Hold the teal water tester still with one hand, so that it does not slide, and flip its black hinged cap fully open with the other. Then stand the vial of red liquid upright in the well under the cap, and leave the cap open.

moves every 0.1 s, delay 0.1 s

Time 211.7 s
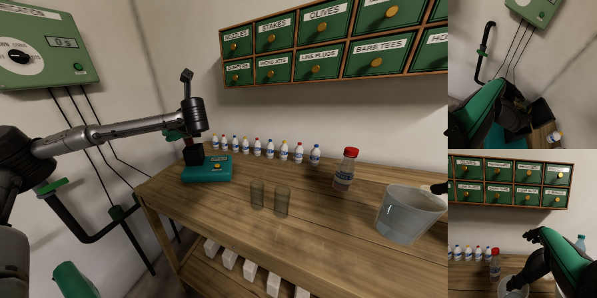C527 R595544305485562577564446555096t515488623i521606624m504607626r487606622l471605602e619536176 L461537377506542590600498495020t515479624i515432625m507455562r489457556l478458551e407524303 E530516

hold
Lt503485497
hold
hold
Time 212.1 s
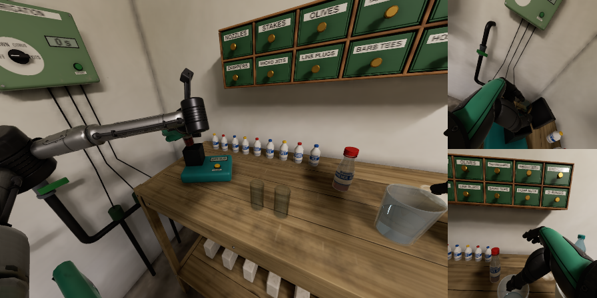C527 R595544305485562577564446555096t515488623i521606624m504607626r487606622l471605602e619536176 L461537377506542590600498495020t516479624i515432625m507455562r489457556l478458551e407524303 E530516

hold
hold
hold
Lt500484497
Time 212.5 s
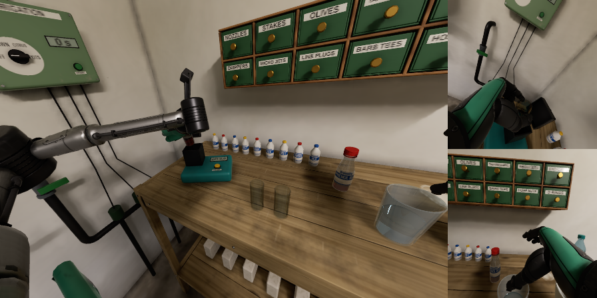C527 R595544305485562577564446555096t515488623i521606624m504607626r487606622l471605602e619536176 L461537377506542590600498495020t517479624i515432625m507455562r489457556l478458551e407524303 E530516

hold
hold
hold
hold
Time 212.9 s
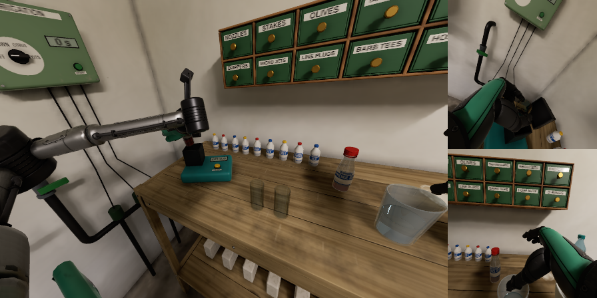C527 R595544305485562577564446555096t515488623i521606624m504607626r487606622l471605602e619536176 L461537377506542590600498495020t516479624i515432625m507455562r489457556l478458551e407524303 E530516

hold
hold
hold
hold
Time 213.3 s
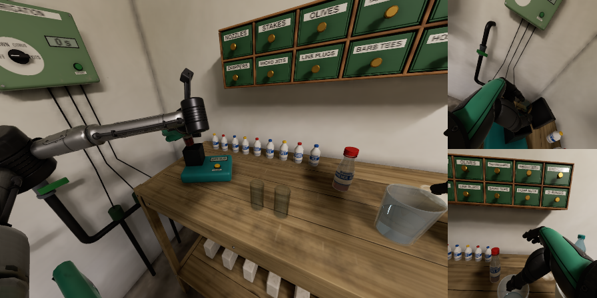C527 R595544305485562577564446555096t515488623i521606624m504607626r487606622l471605602e619536176 L461537377506542590600498495020t516479624i515432625m507455562r489457556l478458551e407524303 E530516

hold
hold
hold
hold
